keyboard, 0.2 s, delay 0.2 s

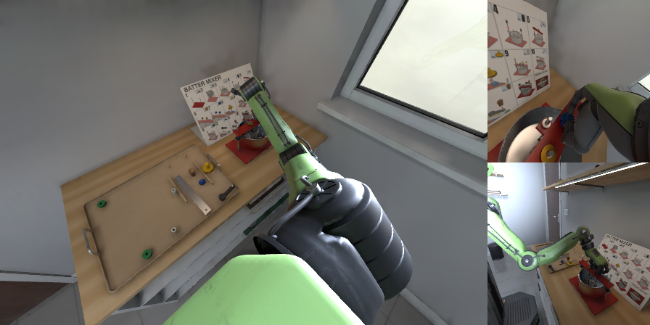R 76 485 646, -1 100 5, 60 -3 80, 4, tips 17 34 104, 22 61 106, 6 45 63, -10 43 56. Base. Head -41 53. Camera 639, 0 79 61, 100 0 0

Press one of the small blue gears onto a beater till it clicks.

> r14 x4
